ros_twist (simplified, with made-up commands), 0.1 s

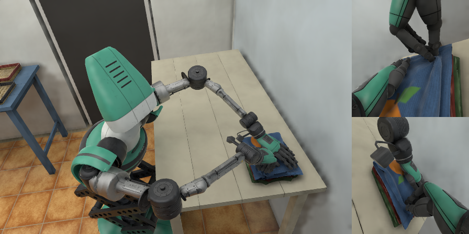R 657 75 863, 4 4 -100, 61 79 5, 0, tips 14 41 125, 23 53 126, 4 46 125, -13 47 122, -27 49 110. L 705 163 802, 18 -10 -98, -87 45 -21, 30, tips 55 -104 74, 27 -143 97, 4 -153 101, -18 -145 97, -40 -122 85. Base. Camera 606 -648 1751, -29 71 -65, 95 29 -11

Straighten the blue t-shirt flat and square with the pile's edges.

right_twist: {linear: {x: -0.003, y: -0.025, z: -0.002}, angular: {x: 0.00, y: 0.00, z: 0.00}}
right_gripper: {position: 0.000}
right_thumb: {thumb_x: 0.000, thumb_y: 0.000, thumb_z: 0.000}
right_index: {index_x: 0.000, index_y: 0.000, index_z: 0.000}
right_middle: {middle_x: 0.000, middle_y: 0.000, middle_z: 0.000}
right_ring: {ring_x: 0.000, ring_y: 0.000, ring_z: 0.000}
right_little: {little_x: 0.000, little_y: 0.000, little_z: 0.000}
left_twist: {linear: {x: 0.000, y: 0.000, z: 0.000}, angular: {x: 0.00, y: 0.00, z: 0.00}}
left_gripper: {position: 0.029}
left_thumb: {thumb_x: 0.000, thumb_y: 0.000, thumb_z: 0.000}
left_index: {index_x: 0.000, index_y: 0.000, index_z: 0.000}
left_middle: {middle_x: 0.000, middle_y: 0.000, middle_z: 0.000}
left_ring: {ring_x: 0.000, ring_y: 0.000, ring_z: 0.000}
left_little: {little_x: 0.000, little_y: 0.000, little_z: 0.000}
cmd_vel: {linear: {x: 0.000, y: 0.000}, angular: {z: 0.00}}
